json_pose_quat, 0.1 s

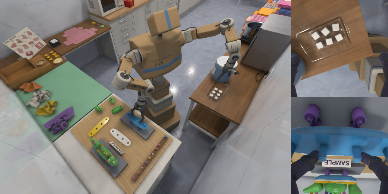R 328 -418 939, 18 -46 -87, 93 36 0, 61, tips 0 -39 146, 0 39 146. L 431 359 1041, 0 0 -100, 0 -100 0, 126, tips 0 75 146, 0 -74 147. Base. Camera 871 -569 1915, -56 26 -79, 49 87 -7
{"right": {"position": [0.328, -0.418, 0.939], "rotation": [0.214, 0.546, 0.797, -0.143], "gripper": 0.061, "thumb": [0.000, -0.039, 0.146], "index": [0.000, 0.039, 0.146]}, "left": {"position": [0.431, 0.359, 1.041], "rotation": [0.000, 1.000, 0.000, -0.001], "gripper": 0.126, "thumb": [0.000, 0.075, 0.146], "index": [0.000, -0.074, 0.147]}, "base": [0.000, 0.000, 0.000]}

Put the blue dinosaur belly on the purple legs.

{"right": {"position": [0.316, -0.415, 0.934], "rotation": [0.209, 0.554, 0.791, -0.151], "gripper": 0.046, "thumb": [0.000, -0.009, 0.138], "index": [0.000, -0.003, 0.132]}, "left": {"rotation": [0.001, 1.000, 0.000, -0.001]}}
